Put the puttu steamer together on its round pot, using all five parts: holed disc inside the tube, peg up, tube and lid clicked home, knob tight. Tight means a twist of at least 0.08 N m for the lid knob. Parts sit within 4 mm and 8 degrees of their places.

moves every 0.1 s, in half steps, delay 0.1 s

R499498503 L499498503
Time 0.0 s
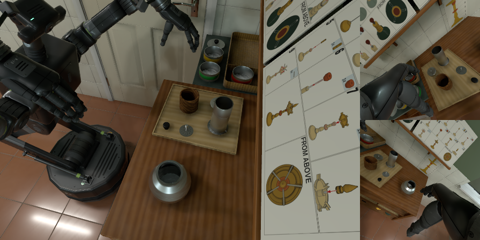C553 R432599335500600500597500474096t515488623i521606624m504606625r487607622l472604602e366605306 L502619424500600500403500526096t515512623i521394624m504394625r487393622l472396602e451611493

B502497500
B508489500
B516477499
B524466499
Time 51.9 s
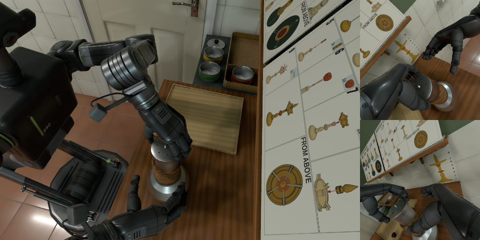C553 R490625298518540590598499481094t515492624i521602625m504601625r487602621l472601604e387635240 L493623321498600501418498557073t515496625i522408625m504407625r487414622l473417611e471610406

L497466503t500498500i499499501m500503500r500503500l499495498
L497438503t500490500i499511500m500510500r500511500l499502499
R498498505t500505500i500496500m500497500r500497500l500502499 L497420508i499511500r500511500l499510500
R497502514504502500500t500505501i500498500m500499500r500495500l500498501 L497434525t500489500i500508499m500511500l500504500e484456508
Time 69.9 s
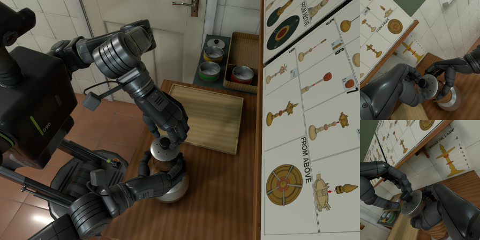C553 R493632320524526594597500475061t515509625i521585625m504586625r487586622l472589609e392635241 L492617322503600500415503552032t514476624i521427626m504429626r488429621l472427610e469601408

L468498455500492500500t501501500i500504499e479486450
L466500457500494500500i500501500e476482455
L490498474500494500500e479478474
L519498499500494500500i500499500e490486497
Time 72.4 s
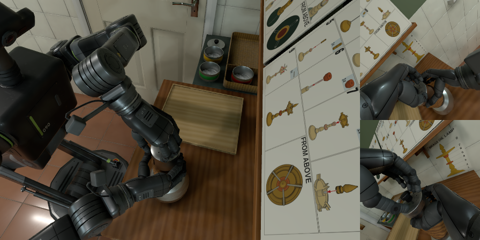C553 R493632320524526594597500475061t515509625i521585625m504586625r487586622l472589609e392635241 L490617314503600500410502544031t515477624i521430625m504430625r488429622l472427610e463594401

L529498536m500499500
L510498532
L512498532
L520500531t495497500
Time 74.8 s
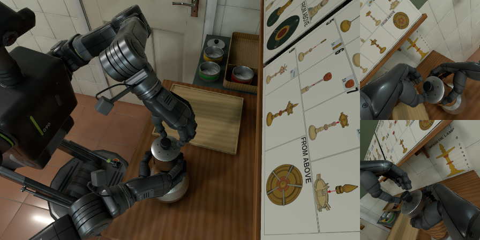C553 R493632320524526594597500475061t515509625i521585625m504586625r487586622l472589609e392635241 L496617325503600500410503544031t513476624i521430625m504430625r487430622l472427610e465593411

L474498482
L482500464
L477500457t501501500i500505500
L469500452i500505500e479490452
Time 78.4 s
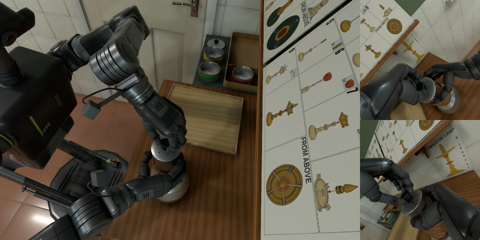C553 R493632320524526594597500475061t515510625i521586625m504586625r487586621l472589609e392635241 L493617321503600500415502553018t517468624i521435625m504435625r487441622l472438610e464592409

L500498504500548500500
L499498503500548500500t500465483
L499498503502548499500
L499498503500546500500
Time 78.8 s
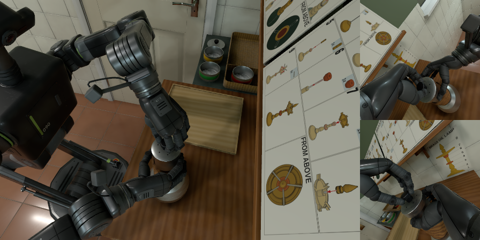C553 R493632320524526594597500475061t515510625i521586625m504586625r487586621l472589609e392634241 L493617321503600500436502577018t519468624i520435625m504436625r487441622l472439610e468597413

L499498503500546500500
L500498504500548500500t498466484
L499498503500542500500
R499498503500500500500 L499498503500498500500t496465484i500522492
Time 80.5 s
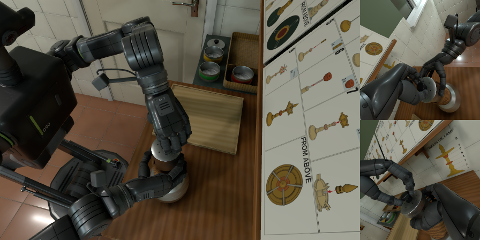C553 R493632320524526594597500475066t515507625i521587625m504588625r487587621l473589609e392635241 L493617321503600500455501589025t520472624i521432625m504432625r487438622l472435610e470602414

R496496495t500489500i500509500m500509500r500509500l500508497 L497490503t496513500i500491500m500491500r500488500l500486499
R494492485t500488500i500510500m500510500r500510500l500508496 L497478503t498506500i500497500r500492500l501493499
R487486462t500492500i500506500m500506500 L496456512t499500500
R481480439i500502500l499503499 L490440525
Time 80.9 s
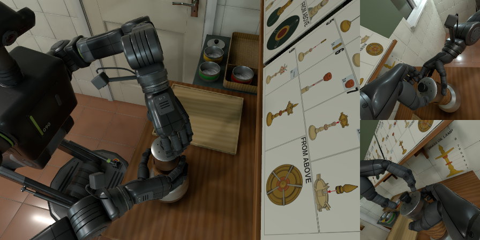C553 R493631318524526594597500475084t515497625i521596625m504596625r487596622l473597606e391635241 L493616321503600500455501589052t516487624i521420625m503421625r487423622l472418609e470601413

R477476423l499502499 L485442555
R476474421 L479458585e501486570
R480478437 L479476600e504494588
R487482460 L479482596
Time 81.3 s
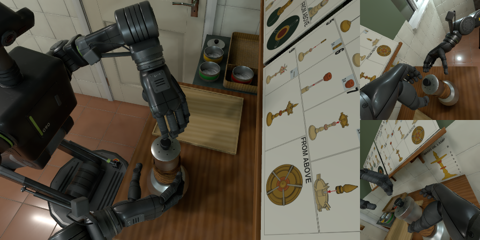C553 R489627302524526594597500475088t515495625i521598625m504598625r487599621l472599605e381637239 L490605333503600500455501589050t515486624i521421625m504421625r487420622l472418609e469597424

R494492479 L482490576
L487492550
L492496524
R498498501 L496496512
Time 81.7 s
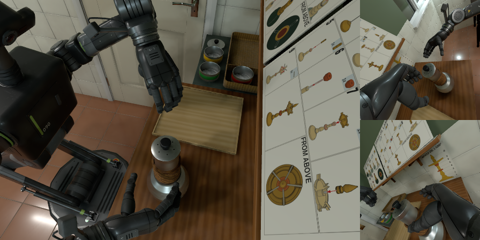C553 R488626298524526594597500475088t515495625i521598625m504598625r487599621l472599605e380638238 L487604346503600500455502589050t515486624i521421625m504421625r487420622l472418609e469597434

hold
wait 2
L499498503
hold
R500496504
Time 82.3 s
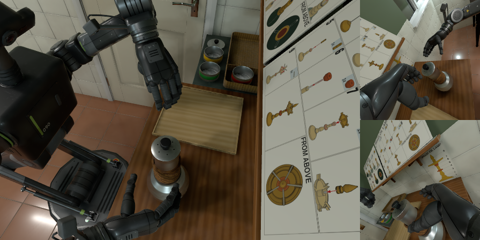C553 R488626298524526594597500475088t515495625i521598625m504598625r487599621l472599605e380638238 L487603346503600500455501589050t515486624i521421625m504421625r487420622l472418609e469597434

R500496506 L498500501
hold
hold
hold
hold
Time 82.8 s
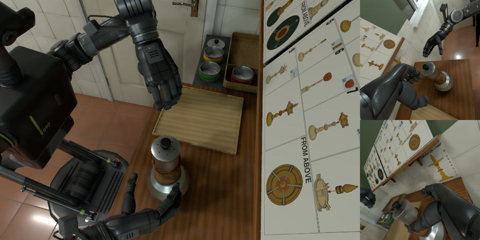C553 R488626299524526594597500475088t515495625i521598625m504598625r487599621l472599605e380637238 L487604346503600500455501589050t515486624i521421625m504421625r487420622l472418609e469597434

hold
hold
hold
hold
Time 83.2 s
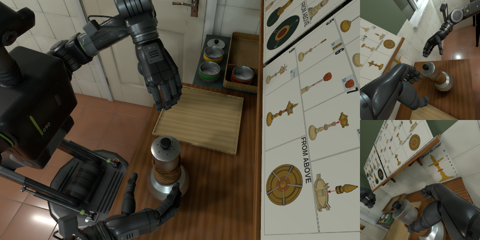C553 R488626299524526594597500475088t515495625i521598625m504598625r487599621l472599605e380637238 L487604346503600500455501589050t515486624i521421625m504421625r487420622l472418609e469597434

hold
hold
hold
hold
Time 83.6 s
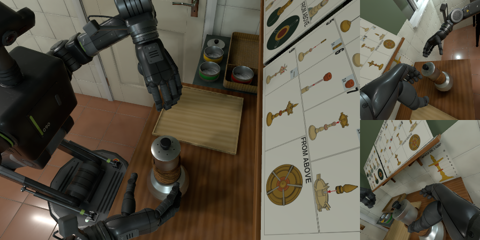C553 R488626299524526594597500475088t515495625i521598625m504598625r487599621l472599605e380637238 L487604346503600500455501589050t515486624i521421625m504421625r487420622l472418609e469597434

done
